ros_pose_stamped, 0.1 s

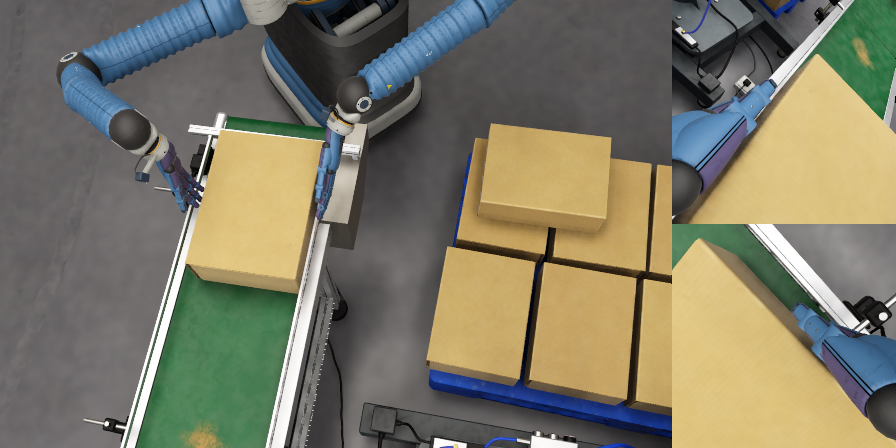R 563 -638 886, 66 63 -41, -25 -34 -91, 31, tips 62 120 83, 27 161 111, 4 172 118, -19 162 112. L 621 -480 861, -37 -88 -31, -81 14 58, 31, tips 62 -120 84, 27 -161 111, 4 -172 118, -18 -163 112. Camera 1377 -683 2343, -36 13 -92, 56 82 -10
right_pose: {position: {x: 0.5629, y: -0.6376, z: 0.8863}, orientation: {x: -0.784, y: 0.301, z: -0.231, w: 0.491}}
right_gripper: {position: 0.0312}
right_thumb: {thumb_x: 0.0622, thumb_y: 0.1204, thumb_z: 0.0835}
right_index: {index_x: 0.0269, index_y: 0.1608, index_z: 0.1111}
right_middle: {middle_x: 0.0042, middle_y: 0.1725, middle_z: 0.1179}
right_ring: {ring_x: -0.0185, ring_y: 0.1622, ring_z: 0.1123}
left_pose: {position: {x: 0.6212, y: -0.4796, z: 0.8609}, orientation: {x: 0.640, y: -0.496, z: 0.151, w: 0.567}}
left_gripper: {position: 0.0312}
left_thumb: {thumb_x: 0.0619, thumb_y: -0.1204, thumb_z: 0.0837}
left_index: {index_x: 0.0270, index_y: -0.1608, index_z: 0.1109}
left_middle: {middle_x: 0.0045, middle_y: -0.1724, middle_z: 0.1175}
left_ring: {ring_x: -0.0184, ring_y: -0.1628, ring_z: 0.1124}

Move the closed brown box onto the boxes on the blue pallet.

right_pose: {position: {x: 0.5720, y: -0.6286, z: 0.8860}, orientation: {x: -0.784, y: 0.302, z: -0.232, w: 0.491}}
right_gripper: {position: 0.0311}
right_thumb: {thumb_x: 0.0623, thumb_y: 0.1205, thumb_z: 0.0835}
right_index: {index_x: 0.0274, index_y: 0.1607, index_z: 0.1106}
right_middle: {middle_x: 0.0043, middle_y: 0.1719, middle_z: 0.1183}
right_ring: {ring_x: -0.0186, ring_y: 0.1622, ring_z: 0.1123}
left_pose: {position: {x: 0.6125, y: -0.4892, z: 0.8599}, orientation: {x: 0.642, y: -0.492, z: 0.152, w: 0.567}}
left_gripper: {position: 0.0311}
left_thumb: {thumb_x: 0.0619, thumb_y: -0.1205, thumb_z: 0.0837}
left_index: {index_x: 0.0272, index_y: -0.1603, index_z: 0.1114}
left_middle: {middle_x: 0.0042, middle_y: -0.1717, middle_z: 0.1180}
left_ring: {ring_x: -0.0188, ring_y: -0.1626, ring_z: 0.1126}
